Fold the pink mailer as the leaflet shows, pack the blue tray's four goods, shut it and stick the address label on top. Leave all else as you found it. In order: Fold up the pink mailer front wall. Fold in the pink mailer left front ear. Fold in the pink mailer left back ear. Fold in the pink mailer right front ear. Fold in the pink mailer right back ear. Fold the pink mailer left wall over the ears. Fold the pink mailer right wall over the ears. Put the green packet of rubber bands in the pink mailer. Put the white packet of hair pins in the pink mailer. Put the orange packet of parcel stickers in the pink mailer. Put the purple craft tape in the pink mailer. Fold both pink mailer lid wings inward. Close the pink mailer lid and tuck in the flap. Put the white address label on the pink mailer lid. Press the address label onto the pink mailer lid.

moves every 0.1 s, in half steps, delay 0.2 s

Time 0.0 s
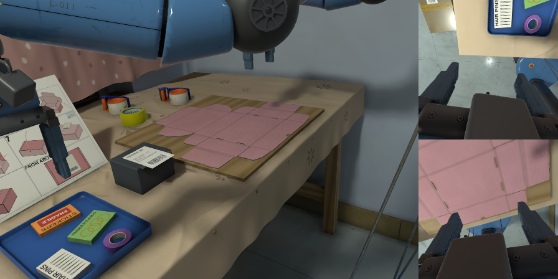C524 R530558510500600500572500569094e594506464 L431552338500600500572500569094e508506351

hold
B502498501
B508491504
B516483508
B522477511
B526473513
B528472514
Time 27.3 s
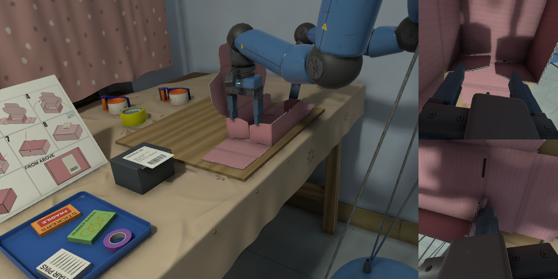C524 R557597519476596485528521594000e626539470 L513589475499600501578502437074e550537403

R483500448489530488500
R495500445487526489500
R507502448491516491500
R514502458495506496500
R511500475
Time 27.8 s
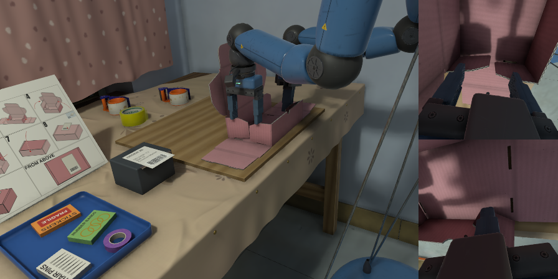C524 R549597505483597481555525580000e624539470 L513589475499600501578502437075e550537403

hold
R500502500499498498500
hold
hold
hold
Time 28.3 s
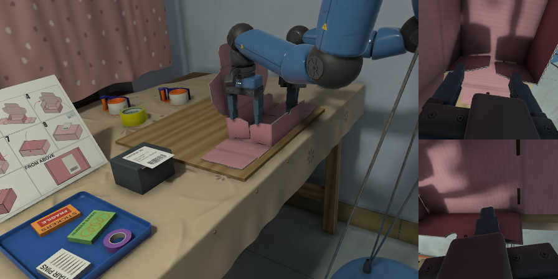C524 R551597499484597479557526578000e627539468 L513589475499600501577502437075e550537403

hold
R497454510498500501500
R497414524493500505500
R506436557485500513500
R515482590477498519500
R519506607473498524500
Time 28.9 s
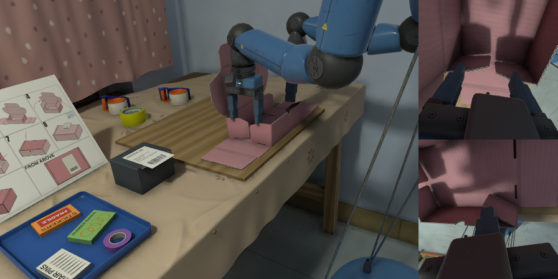C524 R551587501483596477557529577000e626539469 L513589475499600502577502437075e550537403

R519512609471500525500
R516516606473500524500
R507516603478500521500
R482520586486500515500
R458524569495500506500
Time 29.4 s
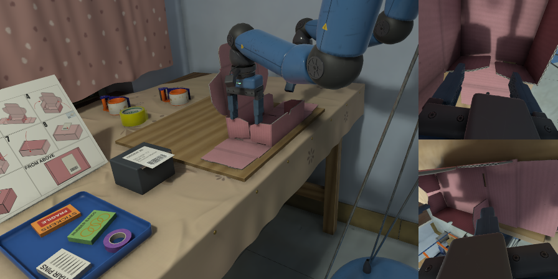C524 R556587529463581454546559566000e618535487 L513589475499600502577502437075e550537403

R448526554498500501500
R449522539
R451522527503502498500
R453524524504502499500
R455522502
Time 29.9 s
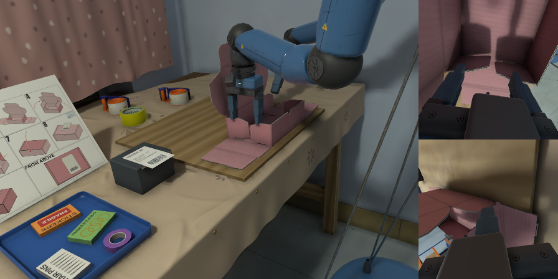C524 R545593548457574448541567562000e607521512 L513589475499600502577502437075e550537403

R456522470499500498500
R477520460500500500500
R508508470503500505500
R529502475505500507500
R533500477505500507500
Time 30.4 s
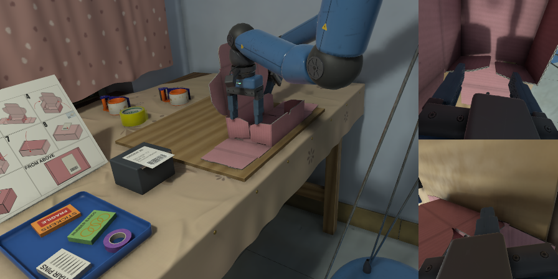C524 R536598544456574449541567563000e598515516 L513589475499600502577502437075e550537403

R532500472506500505500
R526500457515502507500
R521500443522502507500
R506500432528504502500
R491500428532506497500
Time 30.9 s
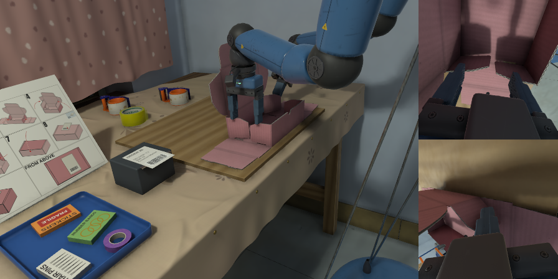C524 R545598535451576458537562569000e612531497 L513589475499600501577502437074e550537403

R477502436531508495500
R465502451529508496500
R455502464527508496500
R445502475523508494500
R440502491520508493500
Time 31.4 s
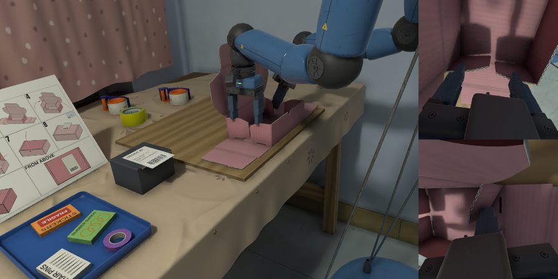C524 R541598519451586483543541581000e624539472 L513589475499600502577502437074e550537403

R444502500515506494500
R465502503509502496500
hold
hold
hold
